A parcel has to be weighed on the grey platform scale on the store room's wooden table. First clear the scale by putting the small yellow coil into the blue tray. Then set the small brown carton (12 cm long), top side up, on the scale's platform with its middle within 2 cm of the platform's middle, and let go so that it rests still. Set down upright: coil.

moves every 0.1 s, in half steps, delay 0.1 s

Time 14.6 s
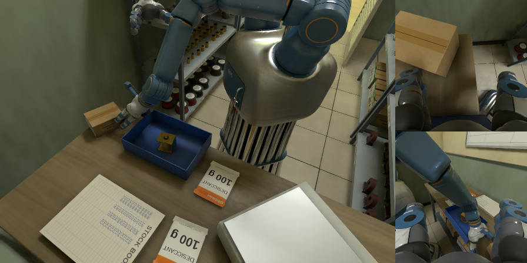C547 R469582445537517409408495462115t500428616i515570617m485570617e498519521 L444655418444577532549500587115t500572616i515429617m484430617e510558440

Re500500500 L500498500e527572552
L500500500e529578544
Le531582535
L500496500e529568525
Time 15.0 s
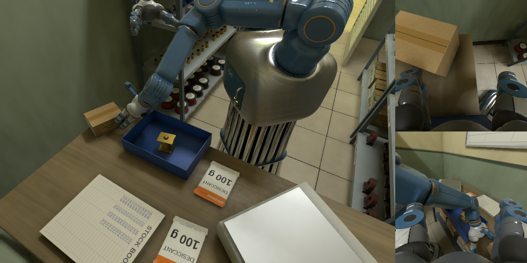C547 R469582446537517409408495462115t500428616i515570617m485570617e498519521 L444655418444577532549500587115t500572616i515429617m484430617e516574452

L506486499
L510466497
L505454497501496502500
L503454498501488502500
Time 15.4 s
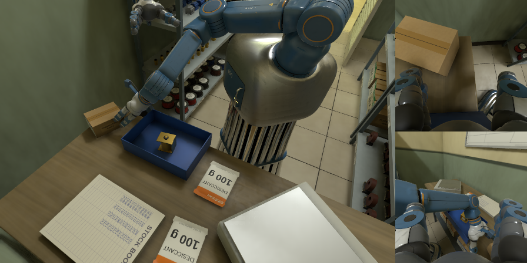C547 R469582445537517409408495462115t500428616i515570617m485570617e498518521 L444651418444576532549500587115t500572616i515429617m484430617e520580456

L501464502502478503500
L498476504502470508500
L496484505502466508500e524490537
L496488505502466508500
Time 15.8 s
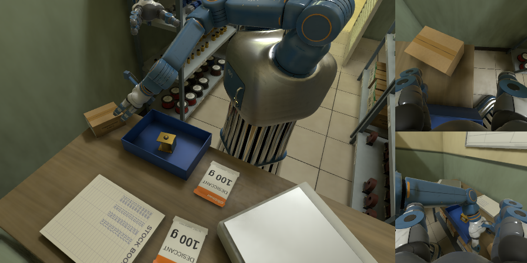C547 R469582445537517409408495462115t500428616i515570617m485570617e498518521 L444643418437574524535500594115t500572616i515429617m484430617e522573462

L494490506501466509500
L492488507502466511500
L494490506501464509500
L492490507499464510500
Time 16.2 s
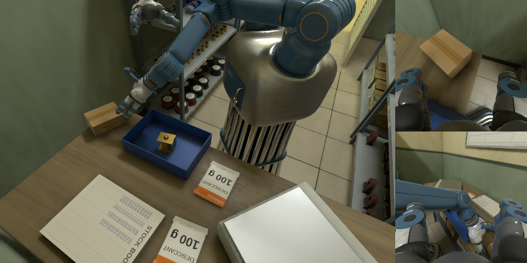C547 R469582445537517409408495462115t500428616i515570617m485570617e498519521 L443640419428569507509500600115t500572616i515429617m484430617e528571469

L491492508499466510500
L491492508498466508500
L491492508498466508500
L490494511498466508500e520496518
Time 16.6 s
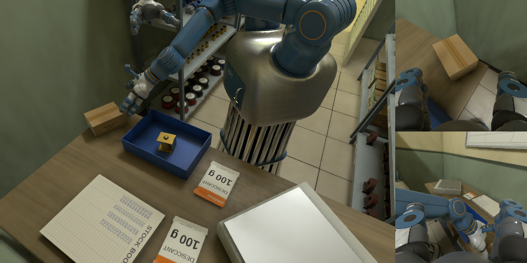C547 R469582445537517409408495462115t500428616i515570617m485570617e498519521 L441639420424564486482500598115t500572616i515429617m484430617e533568474

L490496511498466508500e514502512
L489494509495466508500e506496506
L487494510497472507500
L486492511497480507500
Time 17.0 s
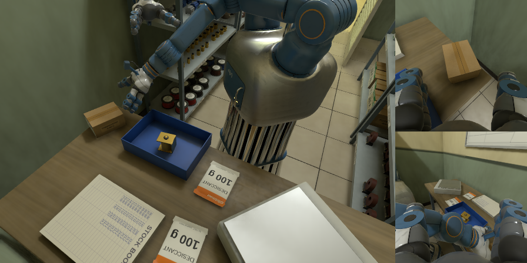C547 R469582446537517409408495462115t500428616i515570617m485570617e498519521 L439638423427559465457500590115t500572616i515429617m484430617e535567477

L490494506498488504500
hold
hold
hold
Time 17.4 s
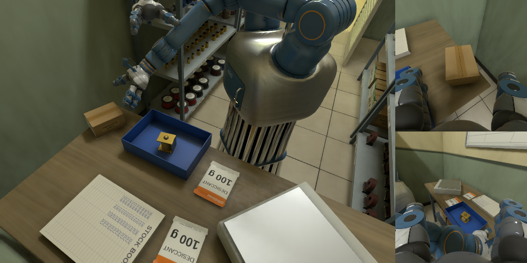C547 R469582445537517409408495462115t500428616i515570617m485570617e498519521 L436637424429556457448500585115t500572616i515429617m484430617e534564475

L496516498499498498500
L488538496499496498500
L481554492500494500500
L478562490500492500500e466534460
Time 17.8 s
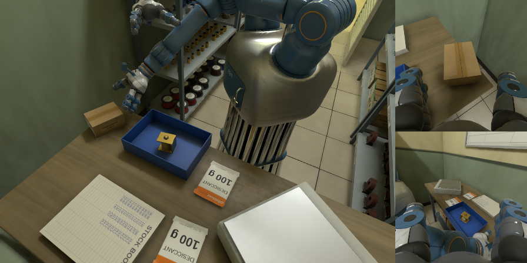C547 R469582445537517409408495462115t500428616i515570617m485570617e498519521 L434643424431556455446500584115t500572616i515429617m484430617e531567473

L476558487500494500500e461528451
L473546486
L477532486
L482518485e481510469
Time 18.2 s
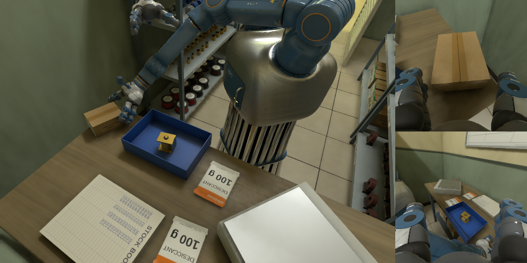C547 R469582445537517409408495462115t500428616i515570617m485570617e498518521 L429654421433557453443500582115t500572616i515429617m484430617e524574464

L490506492
hold
hold
hold
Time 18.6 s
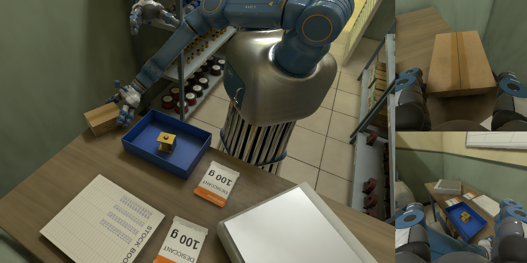C547 R469582445537517409408495462115t500428616i515570617m485570617e498518521 L427656419432557453443500582115t500572616i515429617m484430617e521575459

R499496505 Lt500495500i500506500m500506500
R497492511 Lt500489500i500512500m500511500
R496486521 Lt500488500i500511500m500512500
R494482529 Lt500489499i500510499m500510499
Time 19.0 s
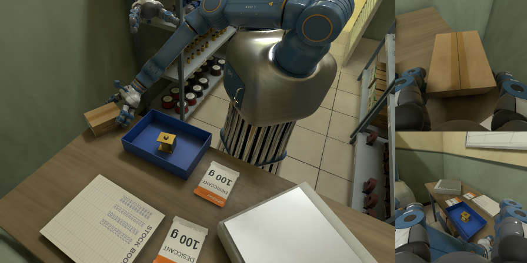C547 R468581447537517409408495462115t500428616i515570617m485570617e498518521 L427656419432557453443500582105t500565616i515437618m484437618e521575459

R491478536 Lt500489499i500510499m500511499
R489474539 L500500500t500489500i500511500m500511500
R488472542 Lt500495500i500502500m500501500
R489472544 Lt500494501i500505501m500505501
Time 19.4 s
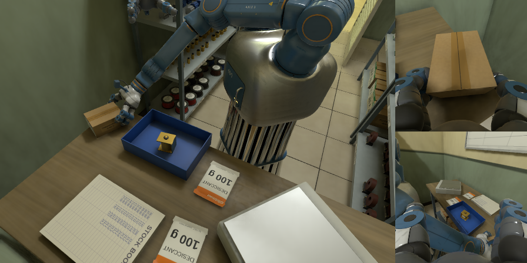C547 R466576455537517408408495462115t500428616i515570617m485570617e501516524 L427656419432556453443500582086t500555616i515446617m484447617e521576459

R487472545 Lt500486501i500511501m500511501
R488474542 Lt500480499i500517500m500517500
R489476537 Li500517500
R493480530 Lt500479498i500519499m500519499
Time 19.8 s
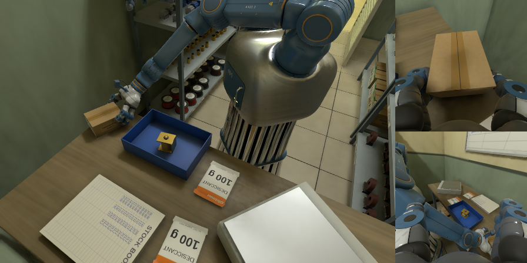C547 R463570465537517409408495462115t500428616i515570617m485570617e504514527 L427656419432557453443500582084t500553616i515446618m485447618e521575459

R495486522
R497492514 Li500519499
hold
R500498500 L502496499
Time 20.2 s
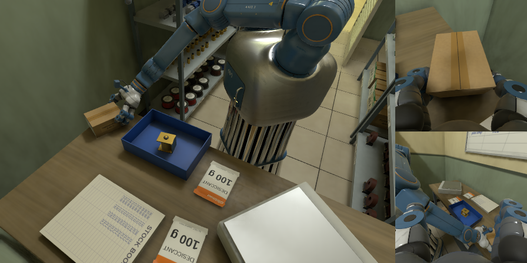C547 R462567470537517409408495462115t500428616i515570617m485570617e505513528 L427656419432557453443500582083t500552616i515446618m485447618e521575459

L502484499
L500464500
L501442502
L507424496498498501500
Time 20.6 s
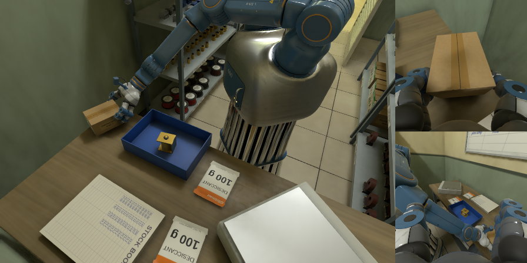C547 R462567469537517409408495462115t500428616i515570617m485570617e505513528 L427651419432557453443500582083t500552616i514446618m484447618e521573460

L520414486498494501500
L535412472500490500500
L552428455500486500500
L567446441498484501500
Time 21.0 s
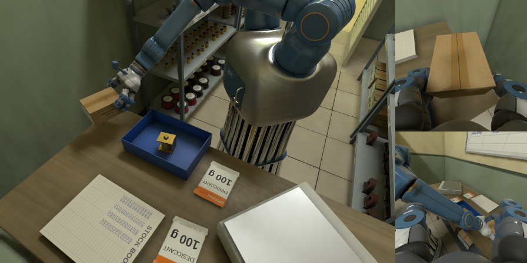C547 R462567469537517409408495462115t500428616i515570617m485570617e505513528 L432633414435557450439500579083t500552616i514446618m484447618e524557465

L576468436498480501500
L579482434498476501500
L581492430498474501500
L580498428498474501500
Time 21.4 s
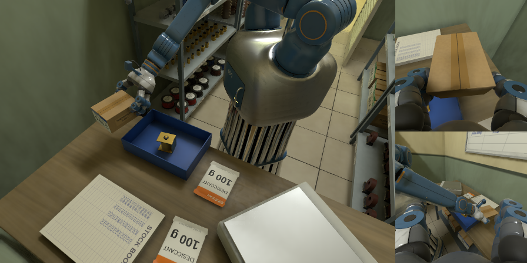C547 R462567469537517409408495462115t500428616i515570617m485570617e505513528 L449627400444556440427500569083t500552616i514446618m484447618e530552471

L581500430500474500500
L581498433500474500500
L580498431498474501500
L581498430498474501500
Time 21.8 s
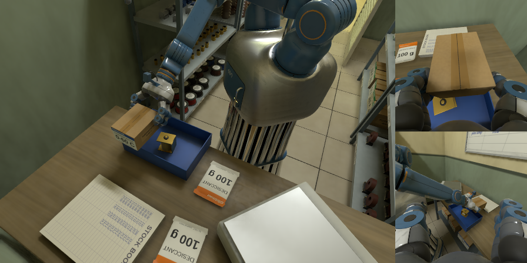C547 R462567469537517409408495462115t500428616i515570617m485570617e505513528 L467627384456557430415500553083t500552616i514446618m484447618e531553472

L581498430500474500500
L581498430499474498500
L581498433497474499500
L581498433498474501500
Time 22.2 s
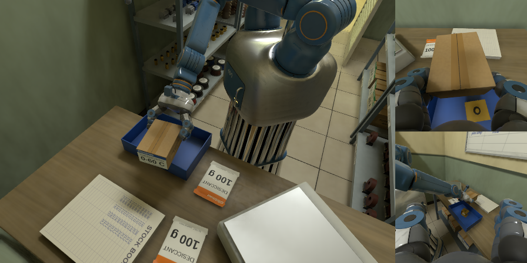C547 R462567469537517409408495462115t500428616i515570617m485570617e505513528 L485627368471557423406500535083t500552616i514446618m484447618e529555470

L580498431500474500500e473508467
L580498431500474500500e469506460
L581498433498474501500e470510462
L581496433497474499500i502519499m502519499e470514458
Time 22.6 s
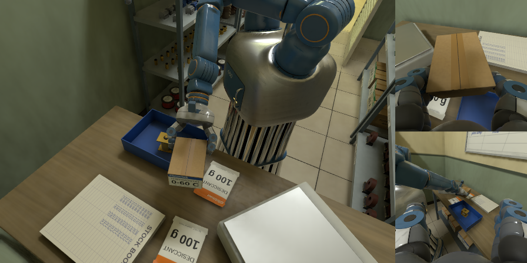C547 R462567469537517409408495462115t500428616i515570617m485570617e505514528 L502627353487557419401500516083t500552616i514446618m484447617e523558464

L583498432499474498500e468522451
L581498433500476500500e466520443
L580496431498476501500
L580500431497474499500
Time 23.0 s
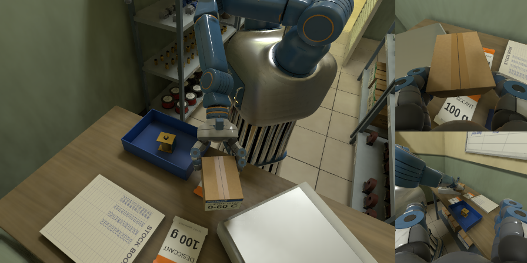C547 R462567469537517409408495462115t500428616i515570617m485570617e505513528 L520627337503557418400500496083t500552616i515447618m485447617e516562453

L581498433499474498500
L581496433500478500500
L580498431498480501500
L580498431497484499500
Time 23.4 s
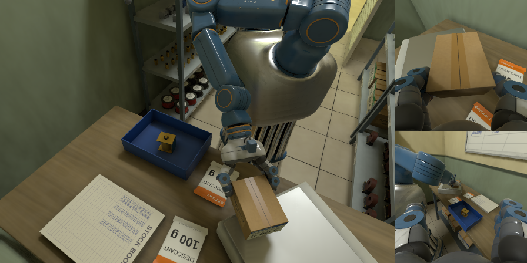C547 R462567469537517409408495462115t500428616i515570617m485570617e505513528 L538627321518557420402500478083t500552616i515447618m485447618e509565435

L579500434499488498500
L575504438500492500500
L560510452498496501500
L541512468
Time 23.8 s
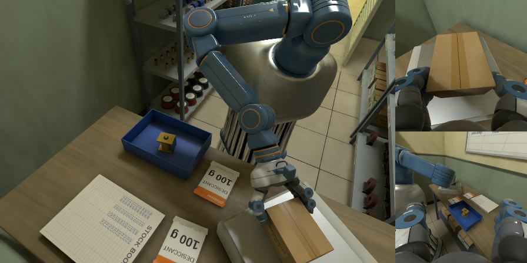C547 R462567469537517409408495462115t500428616i515570617m485570617e505513528 L555628306525557422405500470083t500552616i515447618m485447617e507575417

L521508485
hold
L498498501
hold
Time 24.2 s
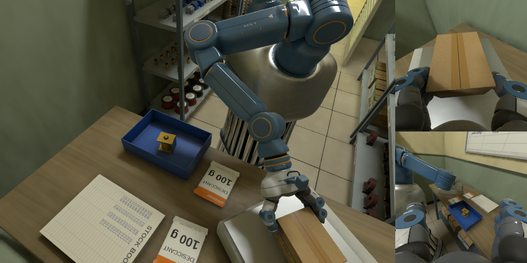C547 R462567469537517409408495462115t500428616i515570617m485570617e505513528 L559630303525557421405500470083t500552616i515447618m485447617e508581411

hold
hold
L501514502
L501530502499498498500
L501530502
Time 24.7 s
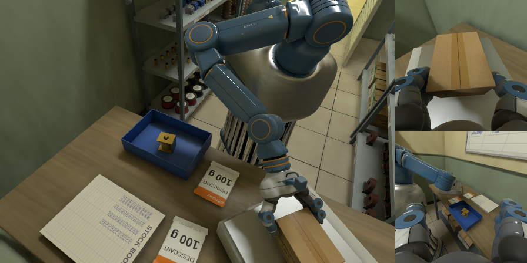C547 R462567469537517409408495462115t500428616i515570617m485570617e505513528 L559633303525557422405500469083t500552616i515447618m485447617e508582411

L501520502
L501510502
hold
hold
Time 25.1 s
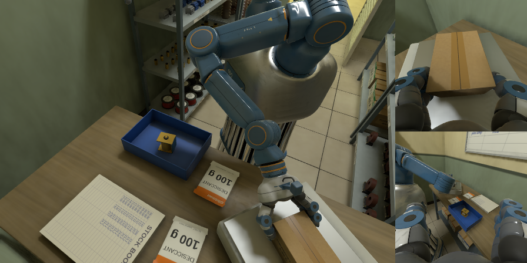C547 R462567469537517409408495462115t500428616i515570617m485570617e505513528 L558637303526556421405500469083t500552616i515447618m485447618e509586412

hold
Lt500490500i500510500m500510500
L500498500t500501500i500501500m500501500
Li500499500m500499500
Lt500501500i500498500m500499500
Lt500501500i500498500m500498500
L501498502t500502500i500498500m500498500
L498490508t500509500i500492500m500491500
L496480516t500516499i500486500m500486500
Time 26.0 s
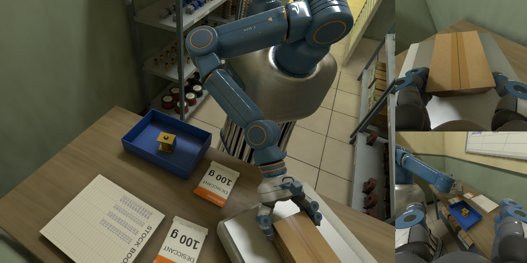C547 R462567469537517409408495462115t500428616i515570617m485570617e505513528 L558636303526556421405501469090t500556616i515443617m485444617e509585412

L492470526i500490500m500489500
L489460532t500508500i500495500m500494500
L488446535i500497500m500496500
L489434537t500501501
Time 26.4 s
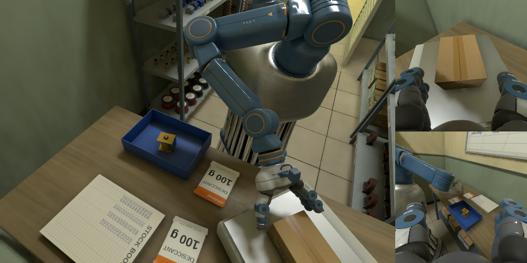C547 R462567469537517409408495462115t500428616i515570617m485570617e505513528 L557630309526556421405501469115t500571615i515432618m485432617e508579417

L490428534t500501500
L491426531
L493438523i500501500
L496454516
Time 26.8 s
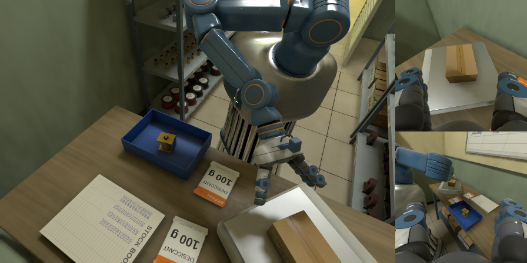C547 R462567469537517409408495462115t500428616i515570617m485570617e505513528 L554614316526556421405501469115t500572616i515429617m485429617e507562425

L498474508500500500500
hold
hold
hold
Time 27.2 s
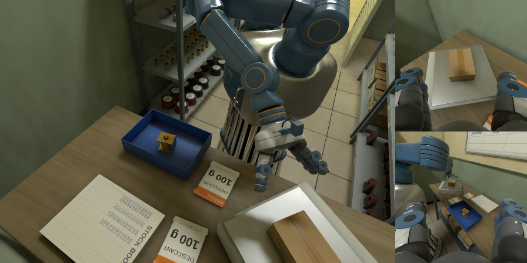C547 R462567469537517409408495462115t500428616i515570617m485570617e505513528 L553608319526556421405501469115t500572615i515430618m485429618e507554428

hold
hold
hold
hold
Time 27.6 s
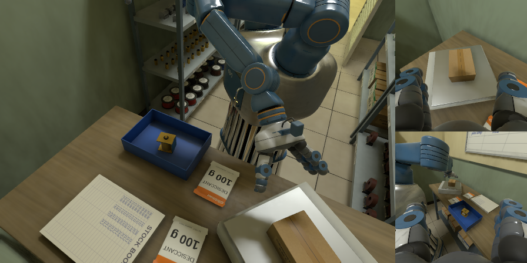C547 R462567469537517409408495462115t500428616i515570617m485570617e505513528 L553608319526556421405501469115t500572616i515430618m485429618e507554428

hold
hold
hold
hold
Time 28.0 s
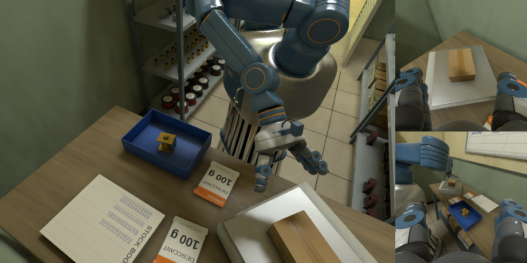C547 R462567469537517409408495462115t500428616i515570617m485570617e505513528 L553608319526556421405501469115t500572616i515430618m485429618e507554428

done
